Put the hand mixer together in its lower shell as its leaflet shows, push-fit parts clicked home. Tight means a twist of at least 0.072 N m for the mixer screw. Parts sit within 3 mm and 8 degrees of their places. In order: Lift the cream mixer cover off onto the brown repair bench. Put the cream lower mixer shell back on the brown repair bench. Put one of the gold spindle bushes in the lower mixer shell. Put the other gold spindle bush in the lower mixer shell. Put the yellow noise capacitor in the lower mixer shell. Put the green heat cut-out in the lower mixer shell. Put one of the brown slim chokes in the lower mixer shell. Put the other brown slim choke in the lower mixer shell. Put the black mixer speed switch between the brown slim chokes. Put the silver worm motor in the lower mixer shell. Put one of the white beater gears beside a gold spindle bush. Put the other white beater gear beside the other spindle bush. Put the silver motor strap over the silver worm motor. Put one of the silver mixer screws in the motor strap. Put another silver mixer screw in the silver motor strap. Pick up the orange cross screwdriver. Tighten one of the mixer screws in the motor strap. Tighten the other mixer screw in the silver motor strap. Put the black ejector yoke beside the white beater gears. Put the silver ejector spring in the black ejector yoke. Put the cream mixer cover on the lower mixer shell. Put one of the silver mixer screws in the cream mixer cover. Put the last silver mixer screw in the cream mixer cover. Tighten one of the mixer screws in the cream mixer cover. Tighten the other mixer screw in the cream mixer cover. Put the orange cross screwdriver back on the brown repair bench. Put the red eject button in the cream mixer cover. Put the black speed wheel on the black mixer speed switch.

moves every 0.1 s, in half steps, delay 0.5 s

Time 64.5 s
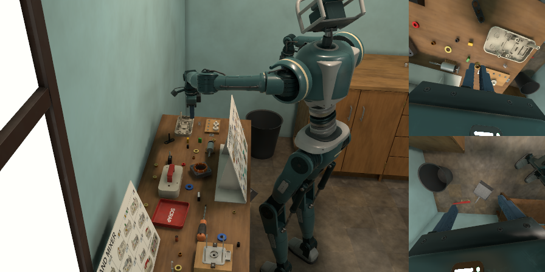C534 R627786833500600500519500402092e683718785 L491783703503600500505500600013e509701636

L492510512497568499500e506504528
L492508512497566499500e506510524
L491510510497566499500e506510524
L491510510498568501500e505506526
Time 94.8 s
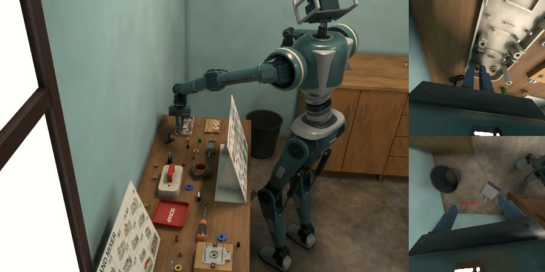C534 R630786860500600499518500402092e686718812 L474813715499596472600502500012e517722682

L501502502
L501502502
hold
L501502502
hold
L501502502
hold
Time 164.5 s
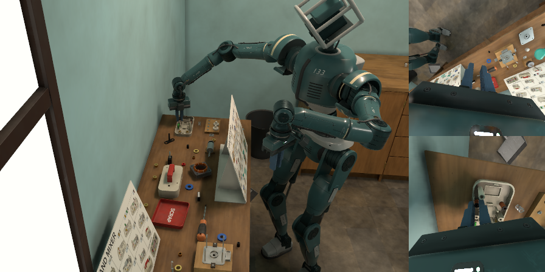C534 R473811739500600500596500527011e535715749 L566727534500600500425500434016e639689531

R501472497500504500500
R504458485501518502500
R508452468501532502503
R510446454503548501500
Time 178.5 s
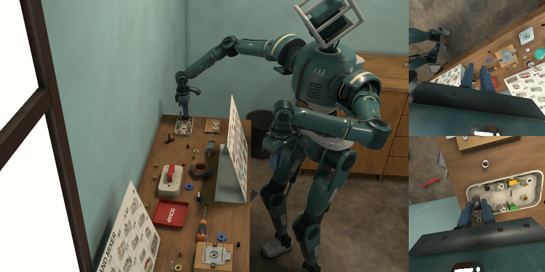C534 R482806746510599497492498400022e538711755 L566727534500600500425500434016e639689531

R500500500501500508500
R500502500502500505500
R500502500
hold
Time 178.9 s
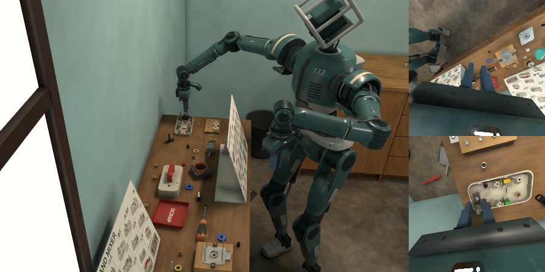C534 R482798746506600498492498400022e541706759 L566727534500600500425500434016e639689531

hold
R500500500500500500478
hold
hold
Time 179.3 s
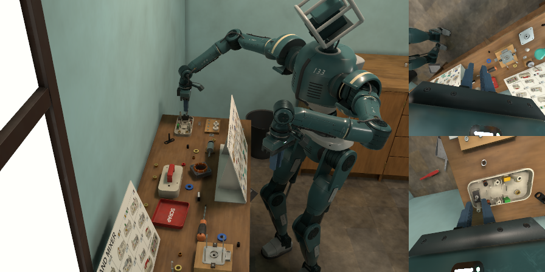C534 R482798746500600500492500400022e544705762 L566727534500600500425500434016e639689531

hold
hold
hold
hold
hold
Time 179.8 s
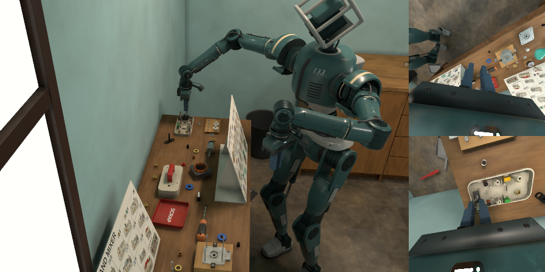C534 R482798746500600500492500400007e544705762 L566727534500600500425500434016e639689531

hold
R498504501
R498506501
R500506500
R500500500
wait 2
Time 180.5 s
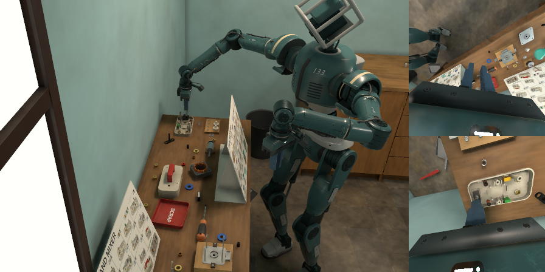C534 R482798746500600500492500400000e544705762 L566727534500600500425500434016e639689531

hold
hold
hold
hold
R500504500
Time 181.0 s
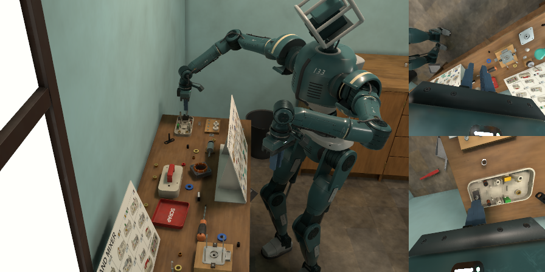C534 R481798746500600500492500400000e544705762 L566727534500600500425500434016e639689531

R500510500
R500516500
R500520500
hold
R500522500
R500524500
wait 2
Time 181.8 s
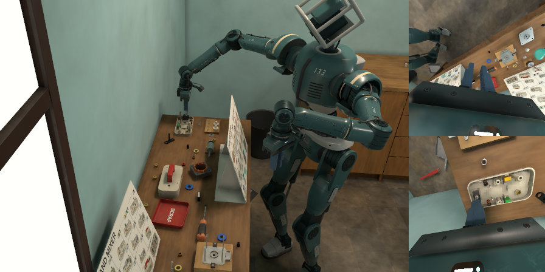C534 R481798746500600500492500400000e543705761 L567727534500600501425500434016e639689531

hold
hold
hold
hold
hold
R500526500
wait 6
R502516499
R502506499
R502502499
R500498500498500501526
R500498500
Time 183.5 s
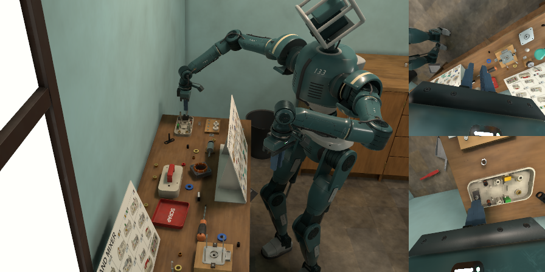C534 R481798746500600500492500400000e543705761 L567727534500600501425500434016e639689531

hold
hold
hold
hold
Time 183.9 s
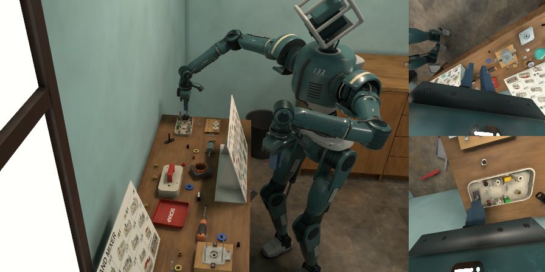C534 R481798746500600500492500400000e544705762 L566727534500600500425500434016e639689531

hold
hold
hold
hold
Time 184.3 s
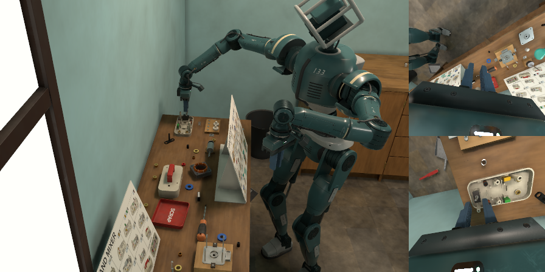C534 R481798746500600499492499400026e544705762 L566727534500600500425500434016e639689531

R504504500502500510500
R509508500502500519500
R509514500500500524500
R506518499501500526500
R502522499500500520500
R497526497499500512500
R496528500
R494524501
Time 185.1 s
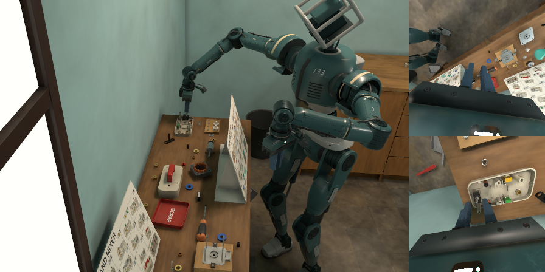C534 R483799746490600501492500400026e547703764 L566727534500600500425500434016e639689531

R496520500
R496516500
R498510501
R498506501
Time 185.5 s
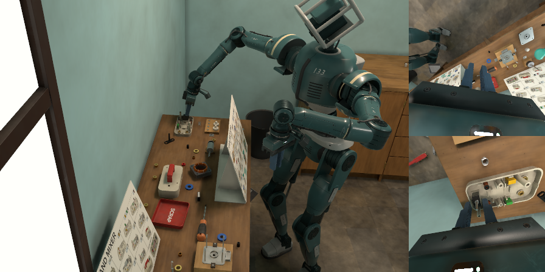C534 R483804746478598500492499400026e549703766 L566727534500600500425500434016e639689531

R500504500
hold
hold
R500500500500500500482
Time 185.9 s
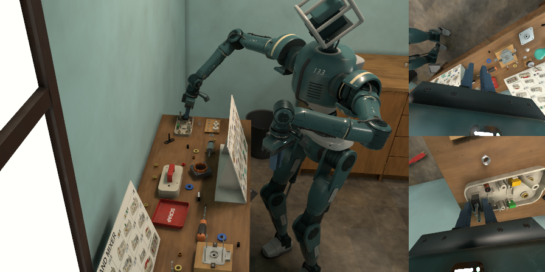C534 R481808746478598500492498400026e547705764 L566727534500600500425500434016e639689531

hold
hold
hold
hold
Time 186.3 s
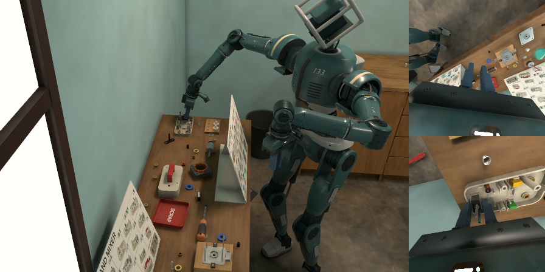C534 R481809746478598500492499400026e547706764 L566727534500600500425500434016e639689531

hold
R498498501501500497500
R498496501500500491500
R498496501501500482500
R496496500500500476500
R496496500500498476500
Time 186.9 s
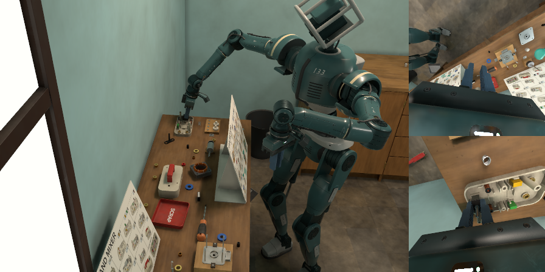C534 R481809746478598500492499400017e547706764 L566727534500600500425500434016e639689531

R497496499499498478500
R497496499499500487500
R498498501500500496500
hold
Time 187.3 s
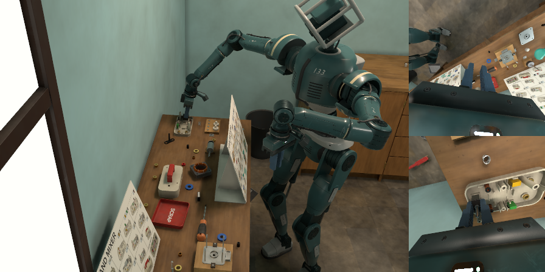C534 R481808746485599501492499400017e545706763 L566727534500600500425500434016e639689531

hold
hold
R500502500
R500504500
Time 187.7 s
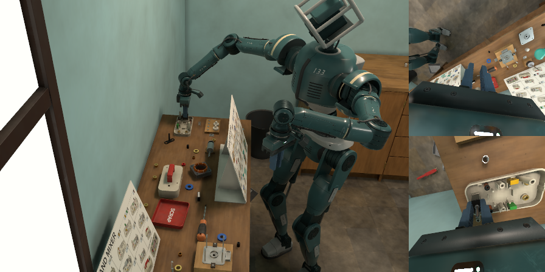C534 R481807746500600500493500400017e541709758 L566727534500600500425500434016e639689531

R500506500
R500506500
R500506500
R500500500
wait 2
